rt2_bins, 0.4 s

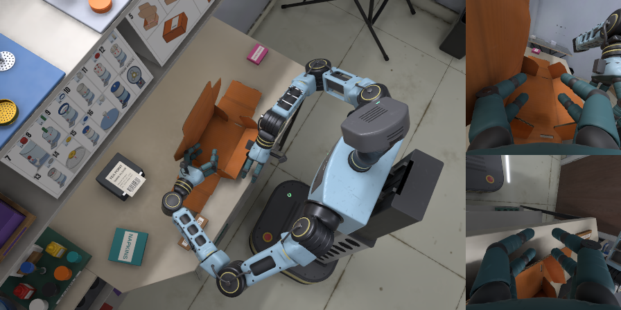R 317 86 59, -3 61 -79, -5 79 61, 25, tips 18 -21 131, 19 20 131, -19 20 131, -19 -21 131. L 483 105 103, -1 -99 -16, -96 -4 29, 50, tips 19 33 131, 19 -33 131, -19 -33 131, -19 33 131. Base. Camera 225 529 1491, 12 -31 -94, -88 -48 5

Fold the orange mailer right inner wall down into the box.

0 151 129 142 128 128 128 197 128 128 128 128 128 128 128 128 128 128 128 128 128 128 128 128 128 128 138 128 128 128 128 128 128 128 128 128 128 128 128 128 128 128
